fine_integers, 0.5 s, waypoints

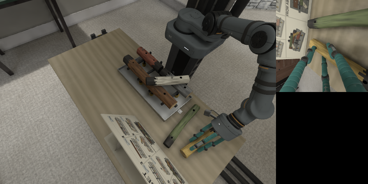R 471 495 36, 61 -8 -79, -50 -81 -30, 47. Base. Camera 771 395 714, -34 -38 -86, -78 63 4
47135,49523,3586,-27153,9030,-9556,4749,0,0,0

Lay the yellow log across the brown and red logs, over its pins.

47186,49455,5816,-27119,9008,-9682,3770,-1,-6,-1
